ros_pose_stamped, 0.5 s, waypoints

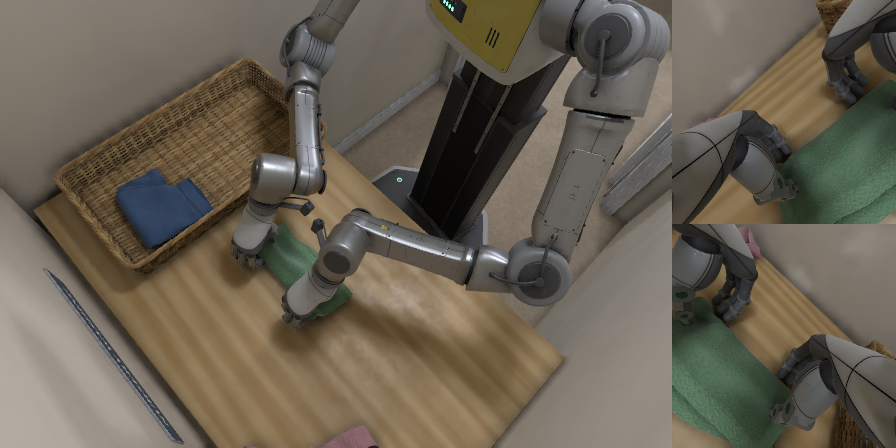R 609 -3 34, -20 -6 -98, 94 26 -21, 39, tips 14 23 134, 25 78 135, 7 78 135, -12 79 132. L 599 156 33, -20 0 -98, -98 1 20, 38, tips 14 -24 134, 25 -78 135, 7 -78 135, -11 -78 131. Base. Camera 809 440 1089, -31 -34 -89, -80 60 6
right_pose: {position: {x: 0.6091, y: -0.0033, z: 0.0338}, orientation: {x: -0.604, y: -0.790, z: 0.084, w: 0.061}}
right_gripper: {position: 0.0390}
right_thumb: {thumb_x: 0.0140, thumb_y: 0.0228, thumb_z: 0.1339}
right_index: {index_x: 0.0247, index_y: 0.0780, index_z: 0.1352}
right_middle: {middle_x: 0.0065, middle_y: 0.0781, middle_z: 0.1350}
right_ring: {ring_x: -0.0115, ring_y: 0.0786, ring_z: 0.1317}
left_pose: {position: {x: 0.5995, y: 0.1564, z: 0.0334}, orientation: {x: 0.700, y: -0.706, z: -0.072, w: 0.073}}
left_gripper: {position: 0.0384}
left_thumb: {thumb_x: 0.0141, thumb_y: -0.0235, thumb_z: 0.1343}
left_index: {index_x: 0.0246, index_y: -0.0781, index_z: 0.1353}
left_middle: {middle_x: 0.0067, middle_y: -0.0781, middle_z: 0.1350}
left_ring: {ring_x: -0.0112, ring_y: -0.0784, ring_z: 0.1311}
base: {forward: 0.0000, left: 0.0000, turn_left: 0.000}

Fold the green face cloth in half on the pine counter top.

right_pose: {position: {x: 0.6146, y: -0.0030, z: 0.0400}, orientation: {x: -0.604, y: -0.791, z: 0.080, w: 0.061}}
right_gripper: {position: 0.0391}
right_thumb: {thumb_x: 0.0143, thumb_y: 0.0229, thumb_z: 0.1340}
right_index: {index_x: 0.0249, index_y: 0.0778, index_z: 0.1358}
right_middle: {middle_x: 0.0065, middle_y: 0.0782, middle_z: 0.1349}
right_ring: {ring_x: -0.0115, ring_y: 0.0787, ring_z: 0.1317}
left_pose: {position: {x: 0.6060, y: 0.1575, z: 0.0403}, orientation: {x: 0.701, y: -0.707, z: -0.070, w: 0.071}}
left_gripper: {position: 0.0387}
left_thumb: {thumb_x: 0.0144, thumb_y: -0.0236, thumb_z: 0.1343}
left_index: {index_x: 0.0248, index_y: -0.0784, index_z: 0.1349}
left_middle: {middle_x: 0.0066, middle_y: -0.0779, middle_z: 0.1349}
left_ring: {ring_x: -0.0111, ring_y: -0.0785, ring_z: 0.1308}
